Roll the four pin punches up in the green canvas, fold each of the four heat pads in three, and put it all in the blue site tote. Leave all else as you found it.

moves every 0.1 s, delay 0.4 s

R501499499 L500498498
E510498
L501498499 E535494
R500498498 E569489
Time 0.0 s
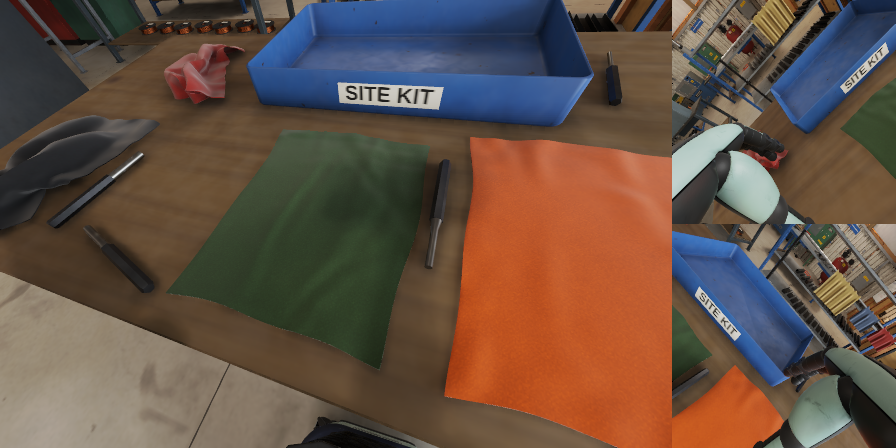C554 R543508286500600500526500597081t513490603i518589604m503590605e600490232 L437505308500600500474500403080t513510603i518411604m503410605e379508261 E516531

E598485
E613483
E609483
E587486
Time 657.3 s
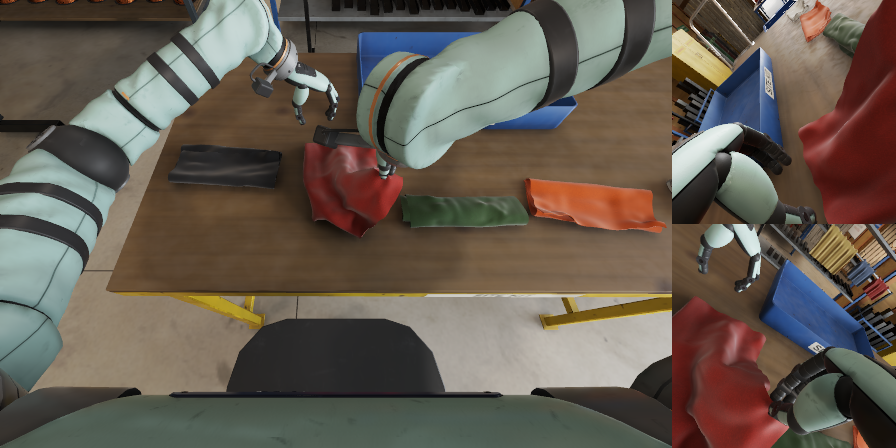C563 R518580313495600492536509593000t513539603i517550605m504551604e582510298 L490592359498600497405498468045t512489604i518432605m503432605e419562304 E500555

R500505500 L512504497501504498500
R500505500 L510504496501504498500
R500505501 L508503496501503499500
R500504501 L507502497500502499500
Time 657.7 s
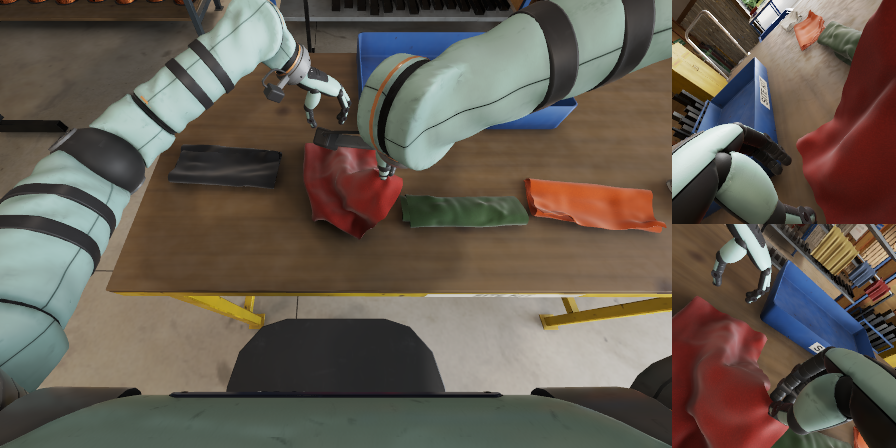C563 R518581313495600492535509593000t513539603i517550605m504551604e582511298 L496595359501600498403500474045t512489604i518432605m503432605e423564304 E500555

R500503500 L505501498500501499500
L502500499
R499499499
hold
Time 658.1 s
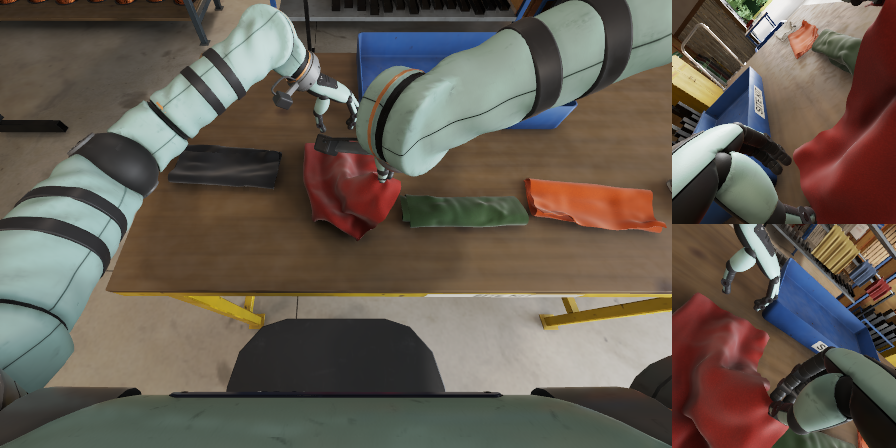C563 R518584314495600492535509593000t513539603i517550605m504551604e582513299 L500597358503600499402503480045t512489604i518432605m503432605e426566304 E500555

hold
hold
L504500498500503500500t501496500i500505500m500505500
L508501498500505501500t501495500i500503500m500501500
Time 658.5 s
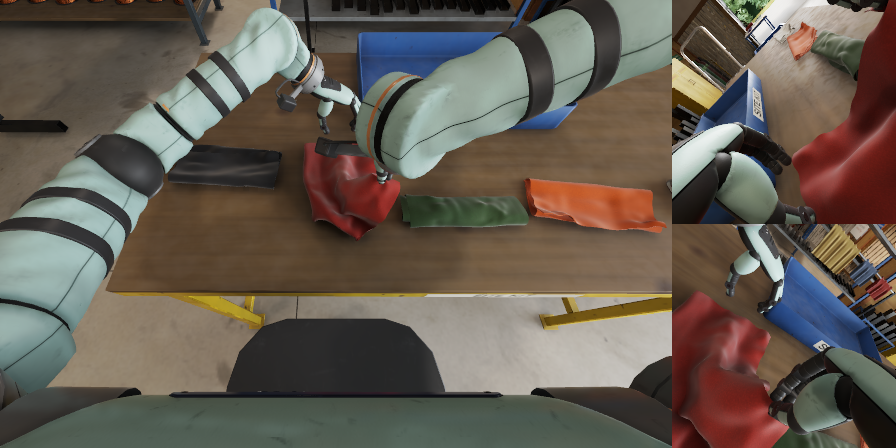C563 R518585315495600492535509593000t513539603i517550605m504551604e582514300 L502598358504600498402504481045t512489604i518432605m503432605e427567304 E500555

L511502497500506501500t500498500i500502500m500501500
L513504497500507500500t500498500i500501500m500501500
L514506497500507500500t500494500i500505500m500503500
L513506497500506501500t500500501i500501500m501500500
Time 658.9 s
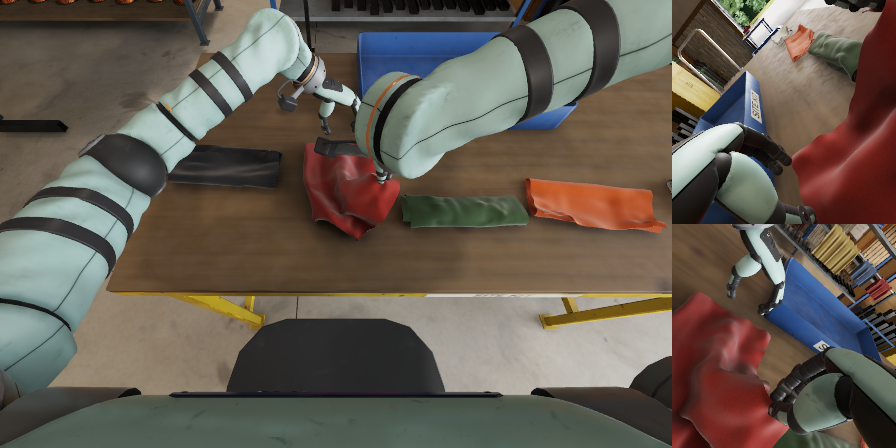C563 R518585315495600492535509593000t513539603i517550605m504551604e582514300 L503598358504600498401504484041t512488604i518434605m503434605e428567304 E500555

L512507496500505501500t500495500i500504500m500501500
L511508496500504500500t500502500i500499500m500501500
L510508496
L510508497
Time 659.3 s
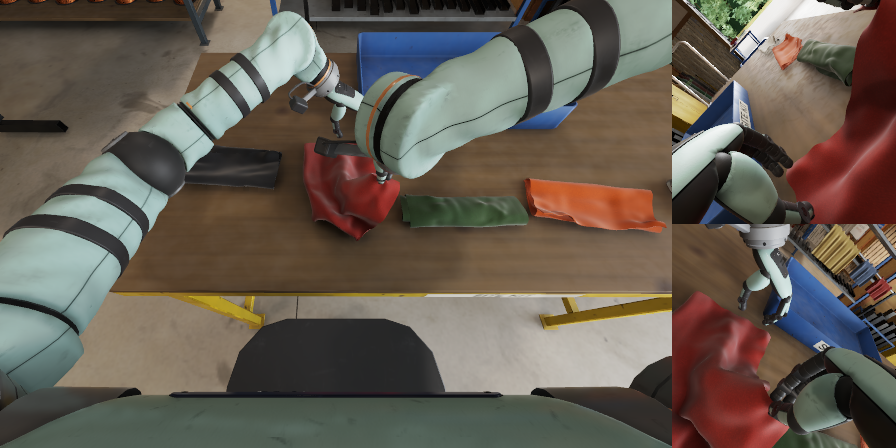C563 R518585315495600492535509593000t513539603i517550605m504551604e582514300 L508601357503600497400503494034t513484604i518437605m503435605e435567305 E500555

L509510496
L507511496
L504510497
L501508498
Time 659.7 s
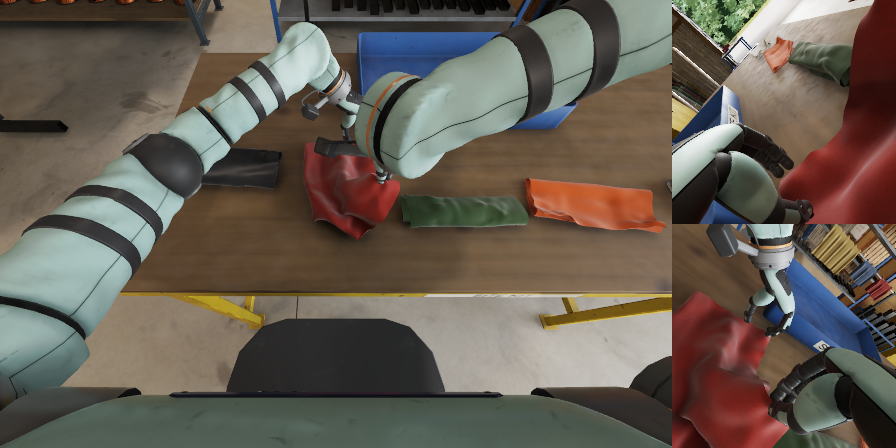C563 R518585315495600492535509593000t513539603i517550605m504551604e582514300 L514605356502600497400502499034t513484604i518437605m503436605e440568305 E500555

L500507499
L499505499
hold
hold
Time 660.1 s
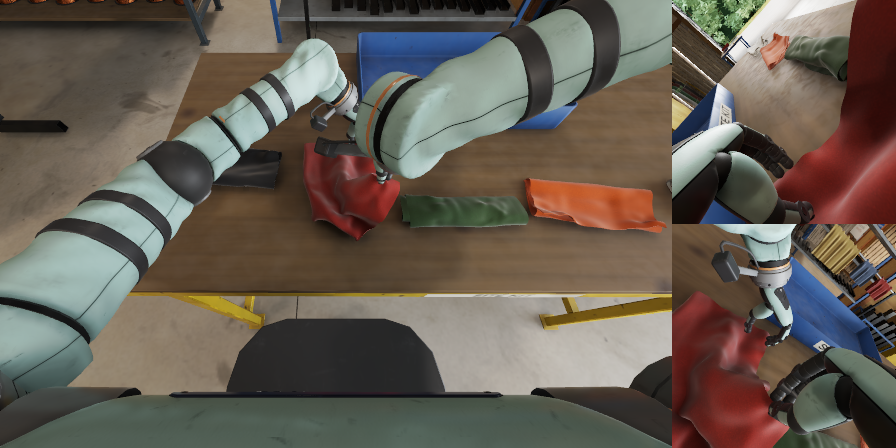C563 R518585315495600492535509593000t513539603i517550605m504551604e582514300 L516610355502600497400502498035t513485604i518437605m503436605e443570304 E500555

hold
L500499498
L500500498
L499501499
L499501499
L500501498
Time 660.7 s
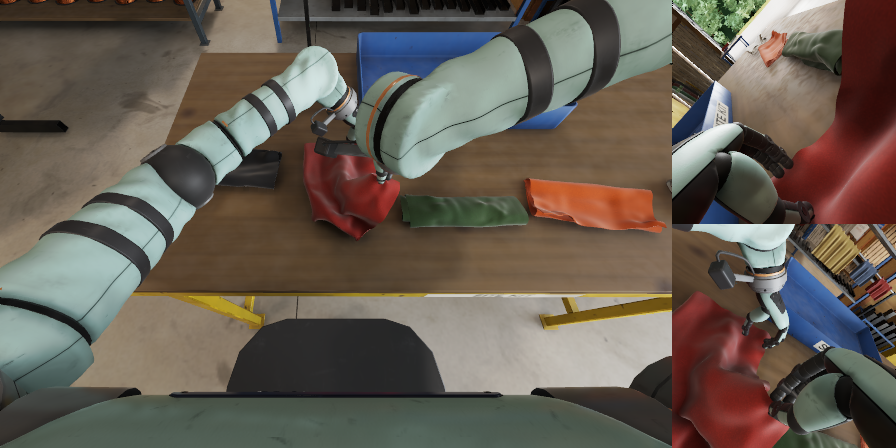C563 R518585315495600492535509593000t513539603i517550605m504551604e582514300 L516613355502600497400502498035t513485604i518437605m503436605e444571304 E500555

L500501498
R500499499 L500502499
hold
L499502499t501499501
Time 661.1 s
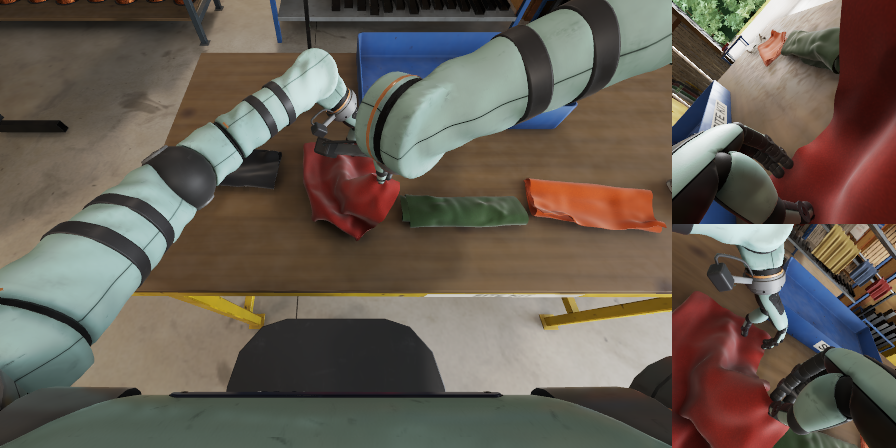C563 R518585315495600492535509593000t513539603i517550605m504551604e582514300 L516614355502600497400502498035t513485604i518437605m503436605e444572304 E500555

Lm500499501
hold
hold
hold
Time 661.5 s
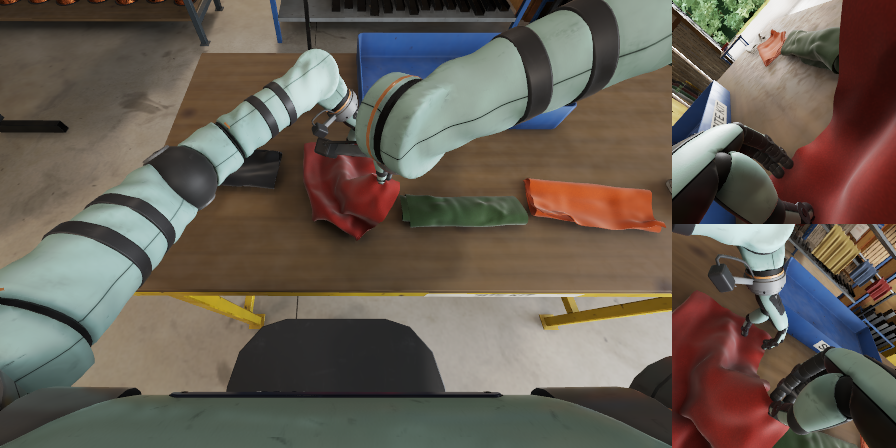C563 R518585315495600492535509593000t513539603i517550605m504551604e582514300 L516614355502600497400502498036t512486604i518437605m503437605e445571304 E500555

L499502499500500500500t501499500
L500503499500500501500
L500502499500500501500m501500500
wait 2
L499503498m500499501
hold
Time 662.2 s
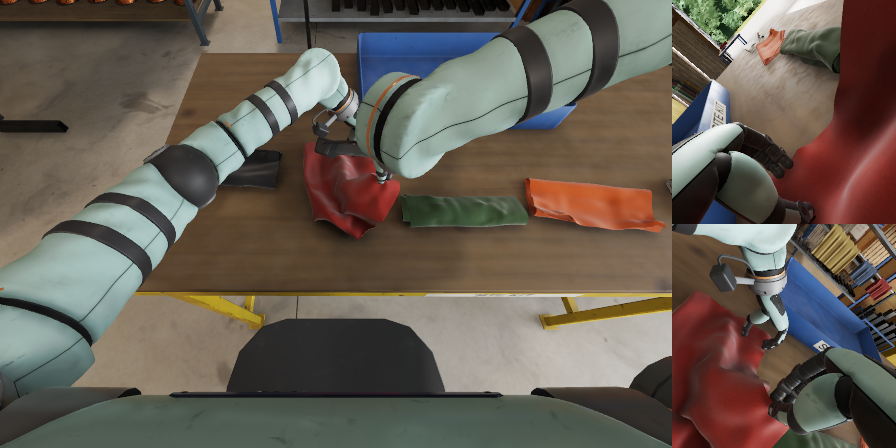C563 R518585315495600492535509593000t513539603i517550605m504551604e582514300 L517614355501600497400501499036t513486605i518437605m503437605e445571304 E500555

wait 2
Lm500498501
Lt501498499
hold
L499502499
hold
L499502499500500501500
Lt499501501i500499500m499497501
Lt499498501i500503500m500502501
Lt499492500i500509500m500508500
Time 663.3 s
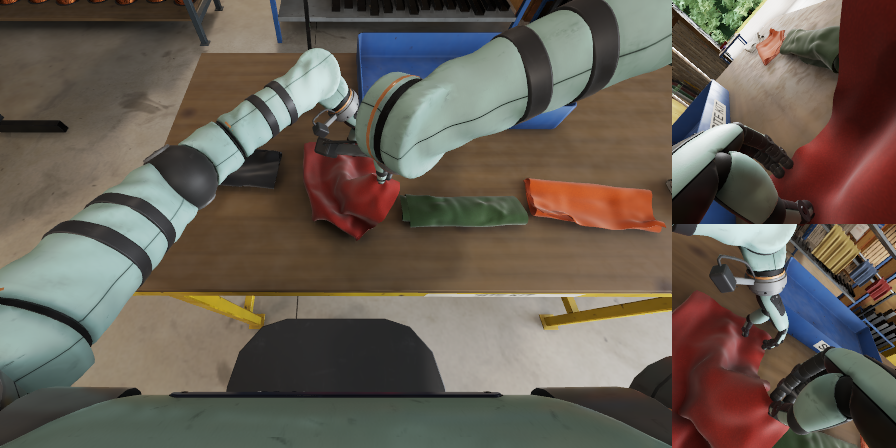C563 R518585315495600492535509593000t513539603i517550605m504551604e582514300 L517614355501600498400501499034t513484604i518437605m504437605e445571304 E500555

Lt500488500i500512500m500512500
Lt500488500i500512500m500512500
Lt500498500i500502500m500501500
L498503498t501492498i500506498m500502499
Lt501487496i500509497m500504499
L499502499t501486496i500510497m500505499
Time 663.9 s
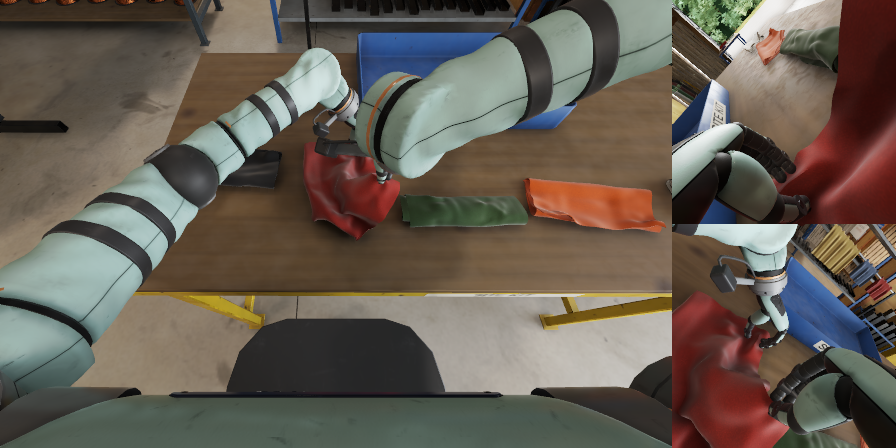C563 R518585315495600492535509593000t513539603i517550605m504551604e582514300 L517614355501600498400501499019t513477605i518445606m504445605e445571304 E500555

hold
L499502499m500502500
Li499505499
hold
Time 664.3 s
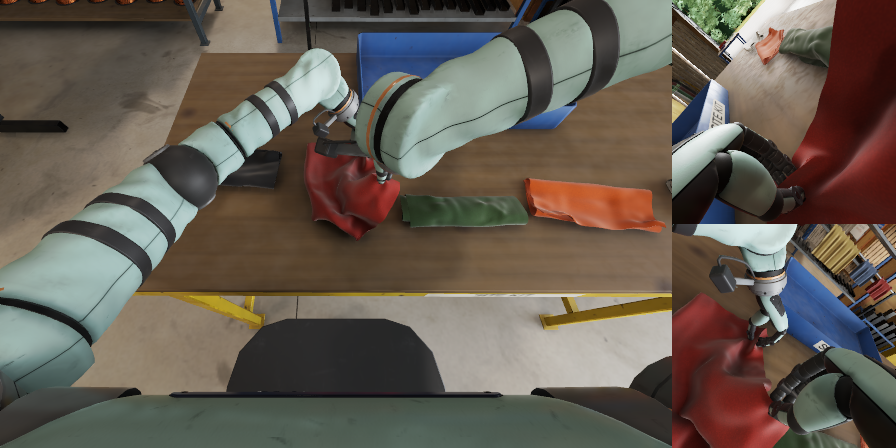C563 R518585315495600492535509593000t513539603i517550605m504551604e582514300 L517614355501600497400501499004t513468603i518453604m504450604e445571304 E500555

L499503499t501493497i499506498
L498503499m500502500
L498503499t501492497
Li500506498
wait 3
Lt501492498
Lt501493498
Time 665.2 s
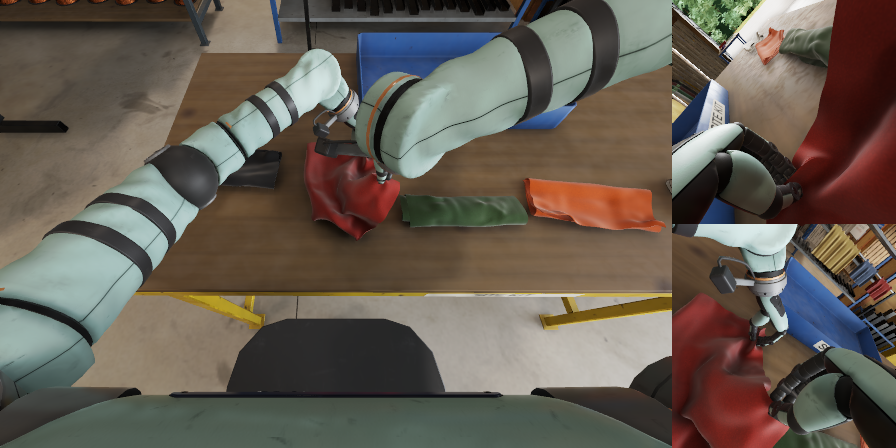C563 R518585315495600492535509593000t513539603i517550605m504551604e582514300 L517614355501600497400501499000t513467603i518455604m504453604e445571304 E500555

Li499505499
hold
hold
Li500505498
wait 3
L498501499
L498498499
L498495499
L498492498
L498490498
L498489499
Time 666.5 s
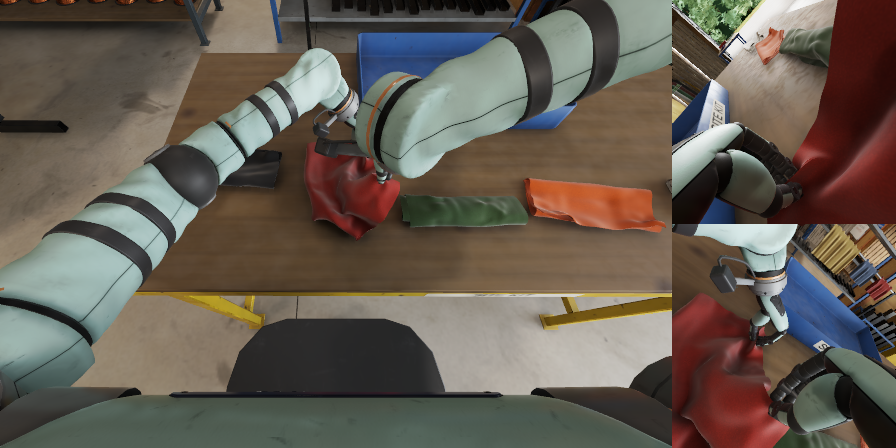C563 R518585315495600492535509593000t513539603i517550605m504551604e582514300 L516614355501600497400501499000t513467603i518455605m504454604e445571304 E500555

L498488500
L498489500
L498493499
L499496499
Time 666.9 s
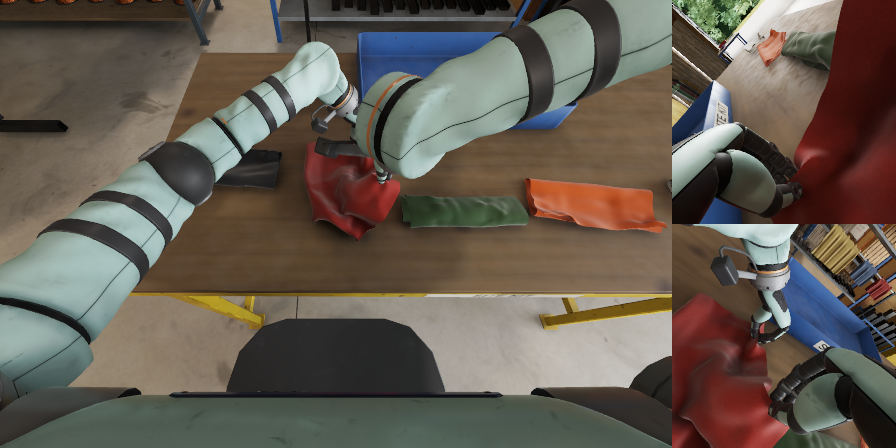C563 R518585315495600492535509593000t513539603i517550605m504551604e582514300 L516611355500600497400500499000t513467603i518455605m504454604e444570304 E500555

hold
hold
hold
hold
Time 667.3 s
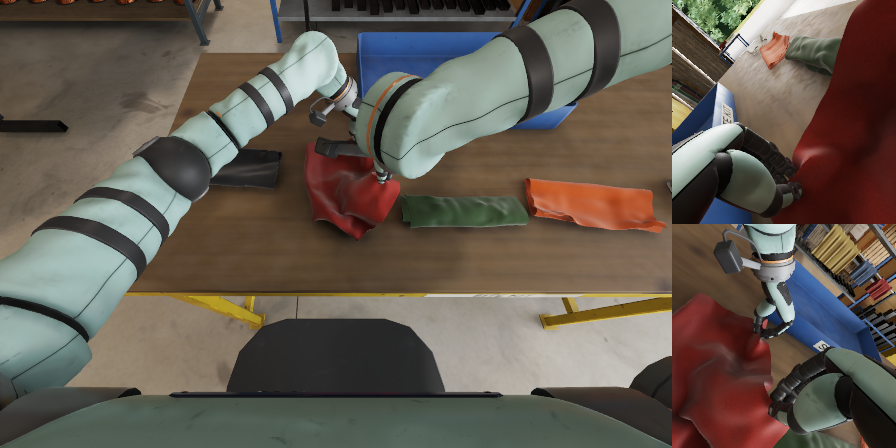C563 R518585315495600492535509593000t513539603i517550605m504551604e582514300 L515608355500600497400500499000t513467603i518455605m504454604e443569305 E500555

hold
L499499498
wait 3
L498493500
R499498499 L496487502500499500500
L493482504500497500500
